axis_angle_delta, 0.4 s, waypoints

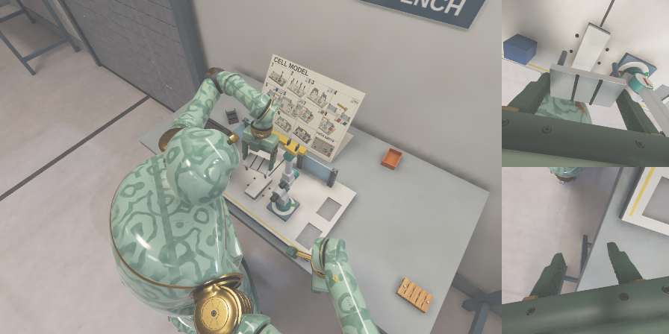R 364 -214 69, -2 0 -100, 50 87 -1, 60. L 337 185 152, -19 -15 -97, 65 -76 -1, 91. Base. Camera 173 -344 909, 14 56 -82, 94 -34 -7

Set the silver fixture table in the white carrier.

right position: 0.0 0.1 0.0
left position: -0.6 -0.7 -8.0; rotation: -0.32 0.42 -0.85 11.9; gripper: 8.0
base: 0.0 0.0 0.0
